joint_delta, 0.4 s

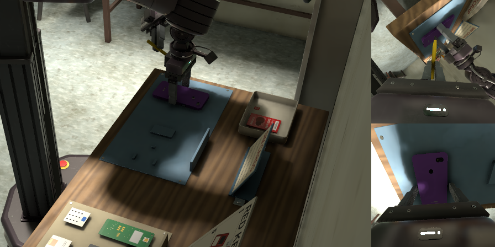R joints 77 20 -114 103 -66 -17 16, 344 -53 804, -2 -1 -100, -42 -91 2, 83. L joints -15 53 -24 115 -50 16 -38, 281 62 881, 1 -92 -38, 65 -29 71, 8. Torso joints 780. Base. Camera 292 -1293 1741, 5 76 -65, 100 -3 4

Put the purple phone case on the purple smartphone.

R503503503509497496511500 L500500500500500500500492 B500500500
